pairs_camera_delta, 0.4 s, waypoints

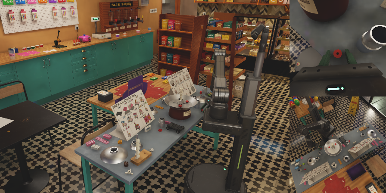R 564 132 2346, -61 75 24, -14 -40 90, 48. Base. Camera 1093, 0 -91 -41

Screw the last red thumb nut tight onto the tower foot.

position x=+0 y=+0 z=+0 rotation rx=-0.1 ry=+0.0 rz=+0.0 grip=-48 | base forward=+0 left=+0 turn_left=+0.0
